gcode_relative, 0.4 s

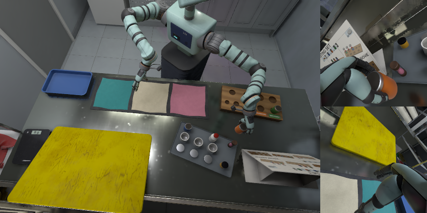R 557 63 194, 0 0 -100, 100 0 0, 81, tips 13 -10 103, 18 89 104, 3 90 105. L 347 685 152, 1 1 -100, -45 -89 -1, 41, tips 13 -9 105, 18 -63 105, 4 -62 106. Base. Camera 905 530 1055, -33 -29 -90, -68 73 1

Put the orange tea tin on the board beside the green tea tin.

T2 G91 G1 X-80.4 Y9.9 Z-4.8 A0.0 B0.0 C0.0 S26.1
